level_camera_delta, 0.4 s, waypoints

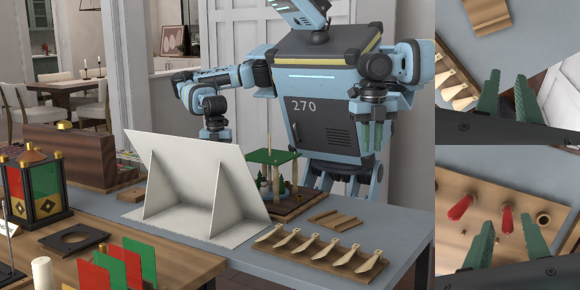R -20 477 1704, 0 100 0, 98 0 -18, 34. L 389 318 1232, 0 100 0, 99 0 11, 20. Base. Camera 551, -1 24 97, 100 4 0

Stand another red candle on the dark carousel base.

R500500500500500500466 L500500500 B500500500
